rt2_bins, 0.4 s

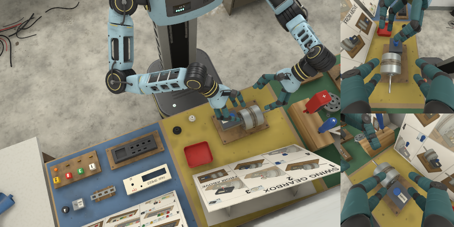R 527 4 158, 50 50 -70, 71 -71 0, 44, tips 19 -30 131, 19 30 131, -19 30 131, -19 -30 131. L 516 122 167, 0 -69 -73, -100 0 0, 71, tips 19 44 131, 19 -44 131, -19 -44 131, -19 44 131. Base. Camera 826 -289 1165, -35 7 -93, 35 93 -7

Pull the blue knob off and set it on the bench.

0 129 129 100 128 128 128 185 128 131 128 128 125 128 128 125 128 128 131 128 128 128 128 128 128 128 91 128 128 128 128 128 128 128 128 128 128 128 128 128 128 128
